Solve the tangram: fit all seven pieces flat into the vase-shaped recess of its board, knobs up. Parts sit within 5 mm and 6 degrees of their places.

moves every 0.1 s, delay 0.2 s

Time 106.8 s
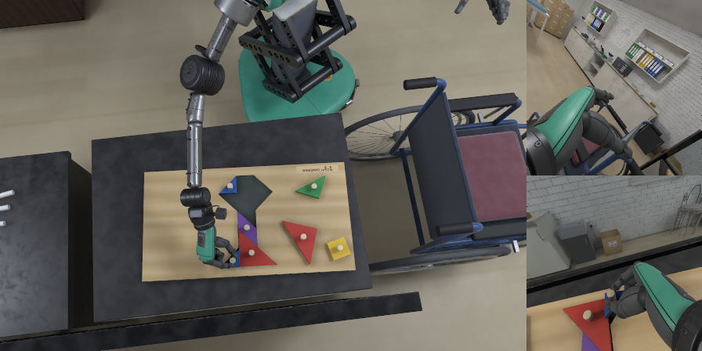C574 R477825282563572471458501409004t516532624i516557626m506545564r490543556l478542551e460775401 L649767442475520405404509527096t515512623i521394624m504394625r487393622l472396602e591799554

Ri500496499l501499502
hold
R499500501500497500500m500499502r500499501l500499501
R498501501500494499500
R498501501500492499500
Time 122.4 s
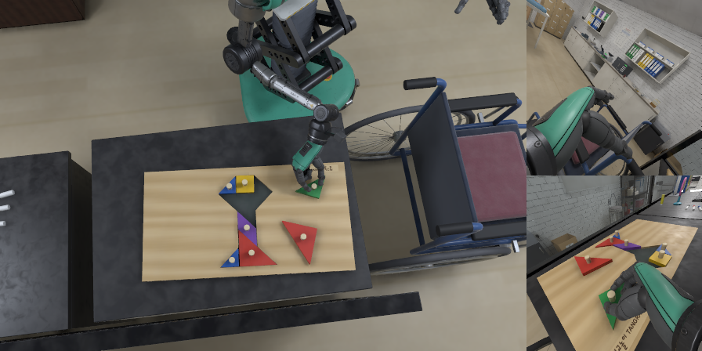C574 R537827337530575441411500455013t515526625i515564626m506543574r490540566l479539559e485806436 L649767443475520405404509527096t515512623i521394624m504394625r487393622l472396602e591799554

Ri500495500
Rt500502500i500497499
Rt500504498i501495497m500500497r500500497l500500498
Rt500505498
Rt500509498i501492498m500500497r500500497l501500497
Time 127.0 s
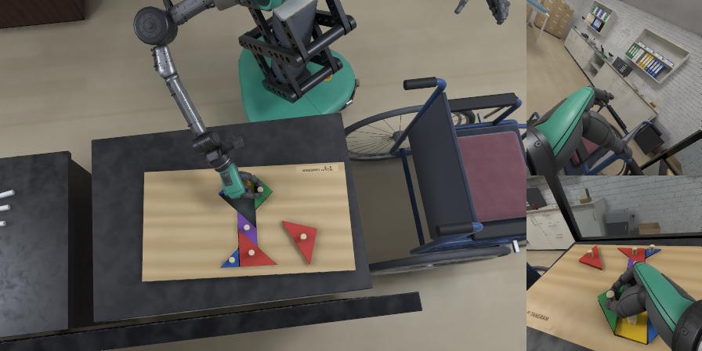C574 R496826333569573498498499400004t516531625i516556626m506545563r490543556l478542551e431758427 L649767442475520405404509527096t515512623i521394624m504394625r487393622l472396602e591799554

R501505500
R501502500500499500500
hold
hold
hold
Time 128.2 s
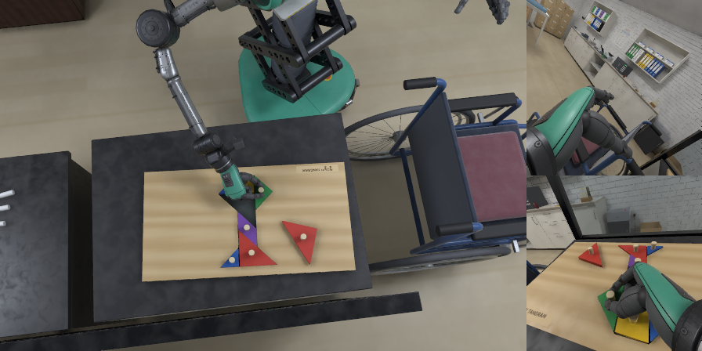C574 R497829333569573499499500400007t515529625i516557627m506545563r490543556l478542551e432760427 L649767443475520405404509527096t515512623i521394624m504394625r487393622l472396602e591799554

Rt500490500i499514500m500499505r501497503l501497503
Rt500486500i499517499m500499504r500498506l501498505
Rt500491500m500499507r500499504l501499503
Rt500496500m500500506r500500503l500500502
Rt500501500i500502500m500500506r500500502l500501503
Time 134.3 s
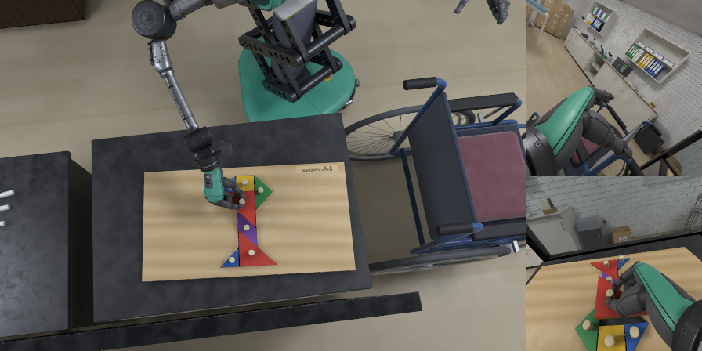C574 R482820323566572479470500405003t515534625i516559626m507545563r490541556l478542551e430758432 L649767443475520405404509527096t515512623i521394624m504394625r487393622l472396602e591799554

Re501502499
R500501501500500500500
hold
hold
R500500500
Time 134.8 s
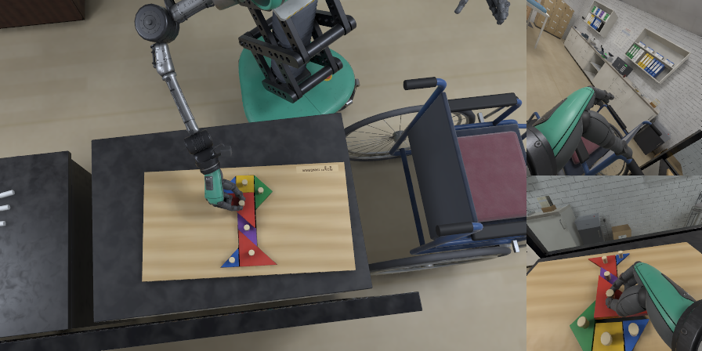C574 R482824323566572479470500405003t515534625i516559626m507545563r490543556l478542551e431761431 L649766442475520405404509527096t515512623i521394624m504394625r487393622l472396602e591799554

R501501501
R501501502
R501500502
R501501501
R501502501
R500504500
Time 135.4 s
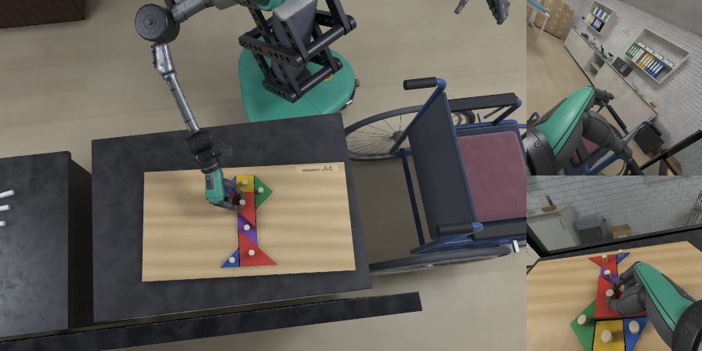C574 R483825324566572479470500405003t515534625i516559626m507545563r490543556l478542551e431762432 L649767442475520405404509527096t515512623i521394624m504394625r487393622l472396602e591799554

R500505500
R500507500
R500507500500500501500
R500505500
R500503500
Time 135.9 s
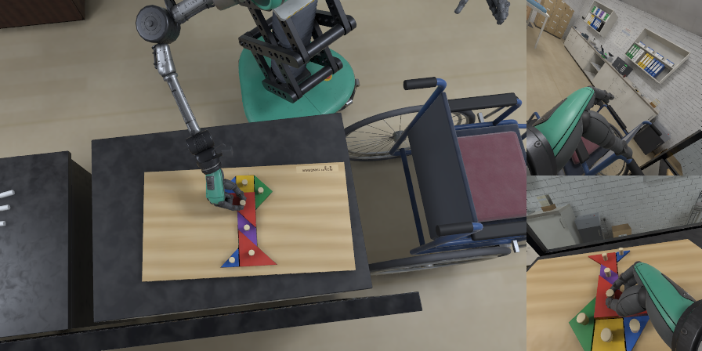C574 R483827324566572479470500405003t515534625i516559626m507545563r490543556l478542551e431762431 L649767442475520405404509527096t515512623i521394624m504394625r487393622l472396602e591799554

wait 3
Rt501505499i500495499
Rt499500500i500499500
Rt500499500i500501500
Rt500498500i500502500
Rt500498500i500502500
Rt501497500i500503500
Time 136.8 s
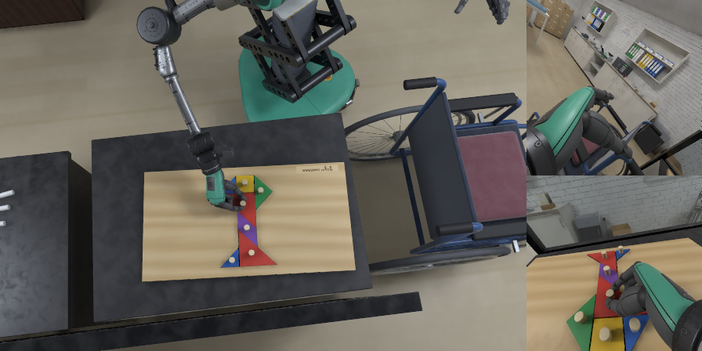C574 R483829324565573479470500405006t515532625i516561626m507545563r490543556l478542551e432763431 L649767443475520405404509527096t515512623i521394624m504394625r487393622l472396602e591799554

Rt500493499i499508499m500498503r500499504l500499503
Rt500488499i499512499m500498505r500499503
Rt500488500i499513500m500499508r500498507l501498506
Ri500509500r500499504l500499503
Rt500496500i500504500m500501506r500500504
Rr500500502l501499503
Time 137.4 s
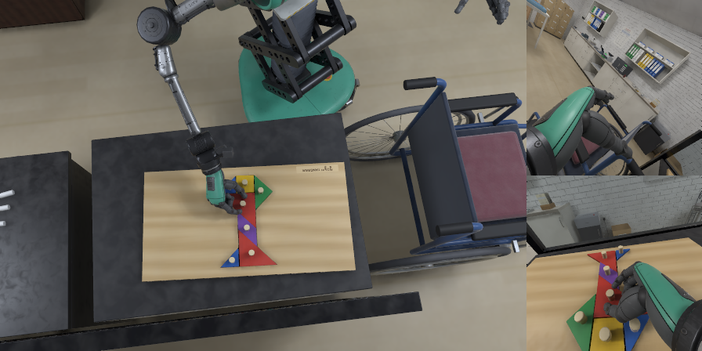C574 R483829324565573479470500405022t515521624i515573625m507543568r490542559l478540554e432763431 L649767443475520405404509527096t515512623i521394624m504394625r487393622l472396602e591799554

Rr500500502
Rr500500502
R500497501r500500502l500500502
R500492501
R500483506500502500500r500499501
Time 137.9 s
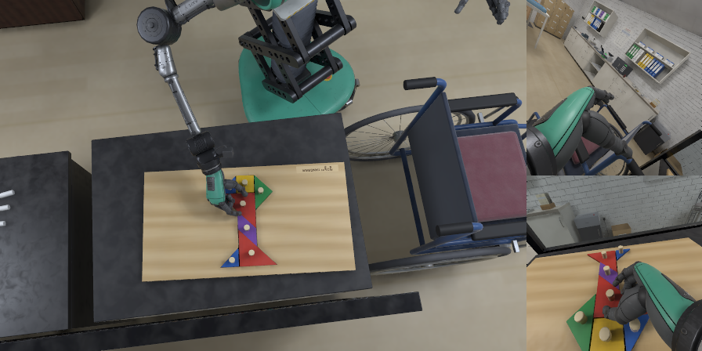C574 R483829324565573479470500405028t515517624i515577625m507544574r490541564l479539559e432763431 L649767443475520405404509527096t515512623i521394624m504394625r487393622l472396602e591799554

R500472514500507499500
R498467525500512499500
R497467534500516500500
R496474540500519500500
R496484541500521500500e527530555
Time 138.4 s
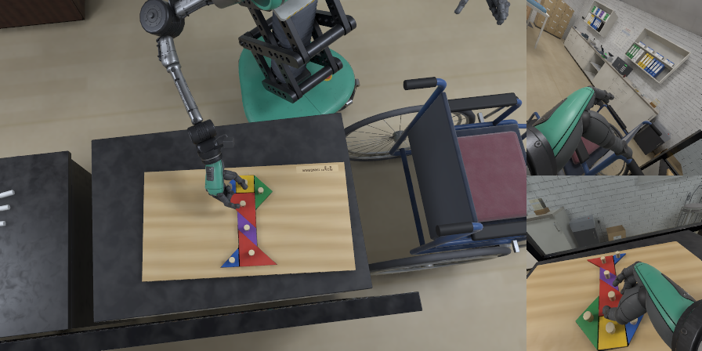C574 R482819329564573474461500408028t515517624i515577625m507544574r490540566l479539560e432770444 L649767442475520405404509527096t515512623i521394624m504394625r487393622l472396602e591799554

R497493539500520500500e530525550
R498497536500518500500e531520544
R499499529500514499500e526514534
R500500518500509499500
R501501509500504500500
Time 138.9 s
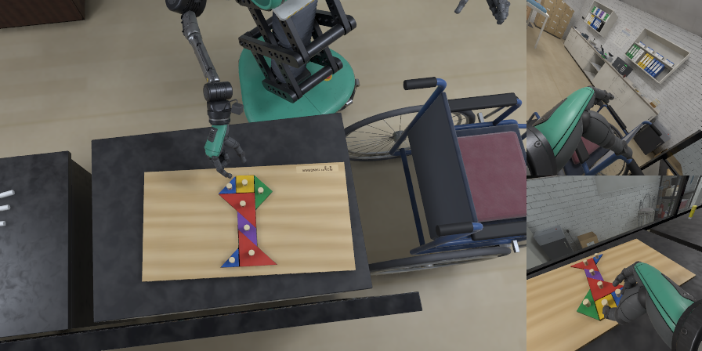C574 R479811347552573455434500424028t515517624i515577625m507544574r490540566l479539560e446784471 L649766443475520405404509527096t515512623i521394624m504394625r487393622l472396602e591799554

hold
hold
hold
hold
hold
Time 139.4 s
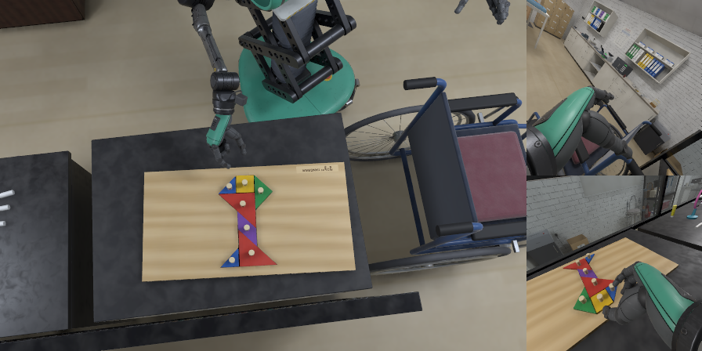C574 R479811354546573449426500433028t515517624i515577625m507544574r490540566l479539560e451787477 L649766443475520405404509527096t515512623i521394624m504394625r487393622l472396602e591799554

R500501500
hold
hold
hold
hold
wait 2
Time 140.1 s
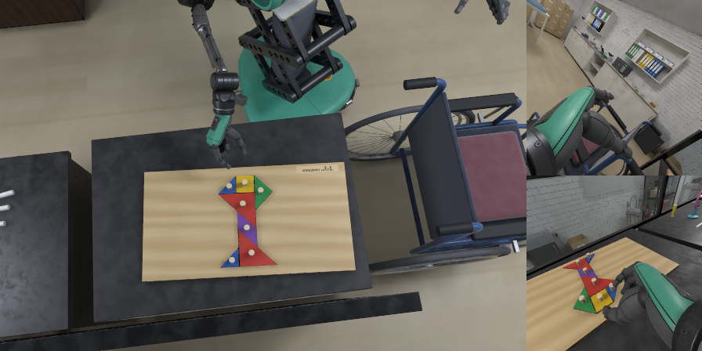C574 R479811354546573449426500432028t515517624i515577625m507544574r490540566l479539560e451786477 L649767443475520405404509527096t515512623i521394624m504394625r487393622l472396602e591799554

hold
hold
hold
hold
hold
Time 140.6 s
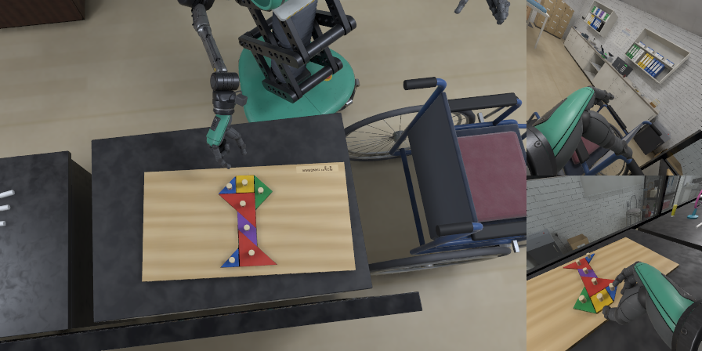C574 R479811354546573449426500432028t515517624i515577625m507544574r490540566l479539560e451786477 L649767443475520405404509527096t515512623i521394624m504394625r487393622l472396602e591799554

done
